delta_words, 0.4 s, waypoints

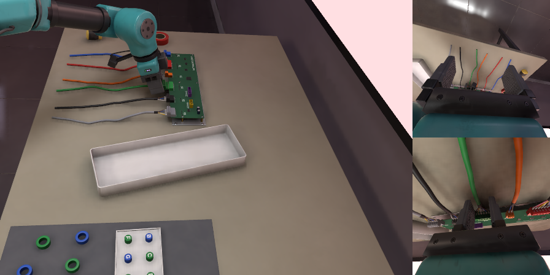R -75 637 866, 28 96 3, -11 0 99, 30. L -415 451 827, 0 100 0, -19 0 98, 94. Camera 663, 7 69 72, 99 -11 0

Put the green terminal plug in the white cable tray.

R left 31 up 100 near 19 tipnear 1 ccw 10 tipleft 6 close 30 L near 1 tipaway 0
